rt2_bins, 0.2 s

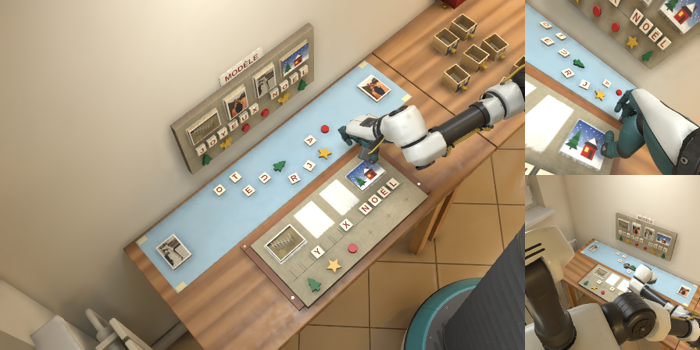R 356 -470 56, 2 7 -100, 51 -86 -4, 25, tips 16 20 106, 16 75 107, 6 44 74, -10 40 66, -22 39 59. Base. Camera 623 213 1298, -2 -48 -88, -98 19 -8

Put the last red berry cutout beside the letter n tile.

0 142 95 122 122 130 126 189 128 128 128 128 128 128 128 128 128 128 128 128 128 128 128 128 128 128
